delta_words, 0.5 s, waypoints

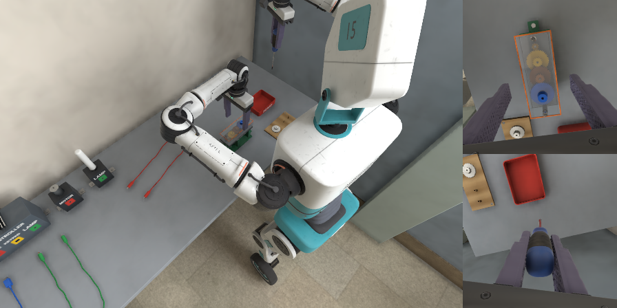R 181 706 1002, 1 100 0, -40 0 92, 29. L 8 850 692, 0 100 0, -71 0 71, 87. Base. Camera 1006, -1 85 53, 100 2 0

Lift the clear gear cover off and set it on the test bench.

R near 1 close 29 L down 59 tipaway 0 B500500500
